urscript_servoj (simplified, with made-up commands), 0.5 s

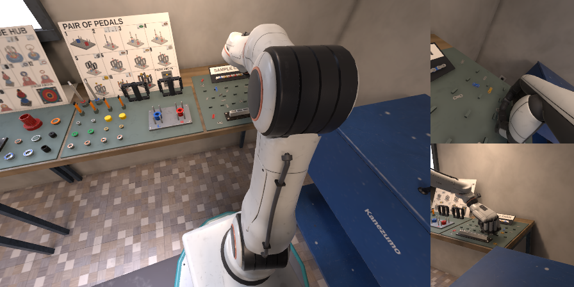R joints 17 9 104 -65 76 78, 541 -307 2, 4 -4 -100, -13 -99 4, 0, tips 24 56 154, 27 75 156, 9 61 96, -14 56 86, -30 55 78. Torso joints 251. Base. Camera 12 109 510, 59 -21 -78, -36 -93 -1
servoj([0.3034, 0.1570, 1.8068, -1.1365, 1.3250, 1.3671])
rq_move(255)
set_thumb([0.024, 0.056, 0.154])
set_index([0.027, 0.075, 0.156])
set_middle([0.009, 0.061, 0.096])
set_ring([-0.014, 0.056, 0.086])
set_little([-0.030, 0.055, 0.078])
set_torso([0.251])
set_base([0.000, 0.000, 0.0000])

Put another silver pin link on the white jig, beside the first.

servoj([0.3025, 0.1408, 1.7736, -1.1370, 1.3694, 1.3151])
set_thumb([0.024, 0.058, 0.153])
set_index([0.027, 0.073, 0.155])
set_ring([-0.014, 0.057, 0.086])
set_little([-0.029, 0.055, 0.078])
